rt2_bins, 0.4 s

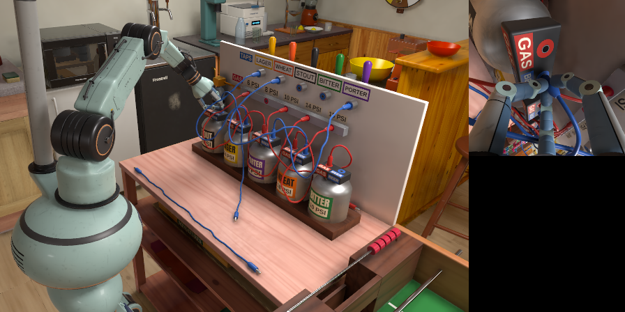R 652 306 229, 55 -31 -78, 68 -38 63, 7, tips 0 -7 142, 13 7 145, -13 6 145. Base. Camera -305 -945 844, 57 67 -47, 78 -63 3

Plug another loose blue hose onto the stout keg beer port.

0 128 128 124 128 128 128 230 128 128 128 128 128 128 128 127 127 128 128 128
